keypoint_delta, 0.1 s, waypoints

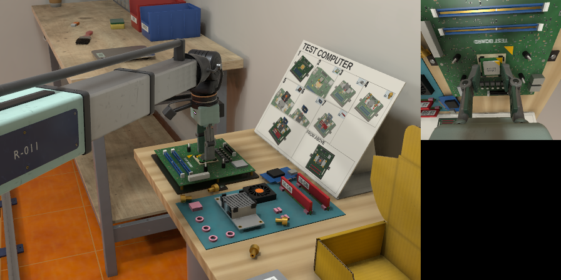R -14 584 1206, 2 100 0, -37 0 93, 38. Base. Camera 628, 0 42 91, 100 1 0

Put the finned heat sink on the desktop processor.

R524473425465501461532499538 B500500500
